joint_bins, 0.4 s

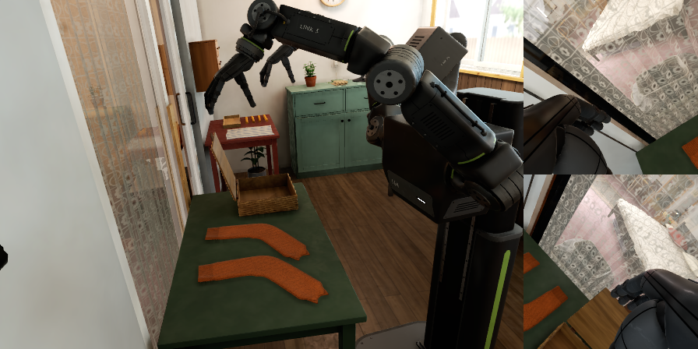R joints 26 140 -2 96 139 -73 3, 360 -407 498, 0 0 -100, 100 0 0, 81, tips 13 -10 103, 18 89 104, 3 90 105, -11 90 102, -24 88 86. L joints 145 -15 -135 34 141 -81 37, 567 -64 504, 0 0 -100, -100 0 0, 81, tips 13 10 103, 18 -89 104, 3 -90 105, -11 -90 102, -24 -88 86. Torso joints 650. Base. Camera 658 727 655, -17 -91 -38, -97 22 -9

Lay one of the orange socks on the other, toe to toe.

128 129 128 129 128 128 129 255 128 128 128 128 128 128 128 128 128 128 128 128 128 128 128 129 129 128 130 128 129 128 255 128 128 128 128 128 128 128 128 128 128 128 128 128 128 128 128 137 102 123
